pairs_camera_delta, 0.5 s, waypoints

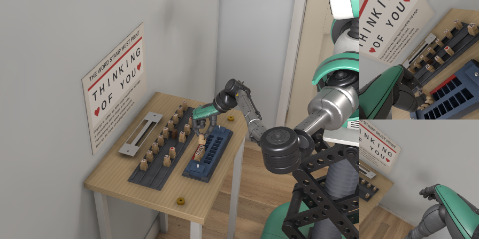R 244 -458 1704, 0 80 60, -93 -23 30, 96, tips 15 -12 123, 21 106 124, 4 106 125, -13 107 122, -28 104 102. L 76 49 1611, -7 88 47, 92 24 -31, 4, tips 15 -33 124, 16 -60 125, 6 -45 63, -10 -42 57, -22 -41 51. Base. Camera 1939, 0 -80 -60

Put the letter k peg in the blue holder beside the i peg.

R: position x=+0 y=+0 z=+0 | L: position x=+6 y=+16 z=+17 rotation rx=-0.4 ry=+0.2 rz=-0.3 grip=-4 thumb thumb_x=+2 thumb_y=-17 thumb_z=-6 index index_x=+3 index_y=+16 index_z=-6 middle middle_x=+0 middle_y=+0 middle_z=+0 ring ring_x=+0 ring_y=+0 ring_z=+0 little little_x=+0 little_y=+0 little_z=+0 | base forward=+0 left=+0 turn_left=+0.0
